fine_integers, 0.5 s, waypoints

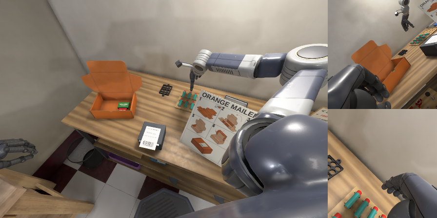R 570 -446 155, 0 0 -100, 81 -58 0, 91, tips 15 -6 124, 21 100 126, 4 99 125, -12 100 122, -28 98 106. L 465 334 177, 24 -44 -87, -42 76 -50, 5, tips 15 -37 124, 21 -57 125, 4 -57 125, -12 -58 122, -28 -59 109. Base. Head -26 50. Camera 102 -33 642, 57 -28 -77, -44 -90 0
57010,-44550,15538,-27915,-14365,27,9093,1509,-628,12445,2084,9988,12558,376,9942,12536,-1237,10035,12183,-2754,9825,10551,46549,33441,17652,-7227,28281,-7605,515,1473,-3666,12400,2059,-5666,12544,419,-5696,12534,-1204,-5779,12201,-2750,-5939,10928,0,0,0,-4502,8813

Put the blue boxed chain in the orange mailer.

56551,-47577,15275,-29975,-9406,29,9083,1523,-668,12434,2079,9983,12560,381,9962,12535,-1233,10055,12180,-2792,10016,10511,46543,33463,17657,-7228,28281,-7610,541,1467,-3637,12408,2062,-5685,12550,420,-5714,12543,-1201,-5775,12203,-2737,-5996,10936,0,7,-2,-4480,8816
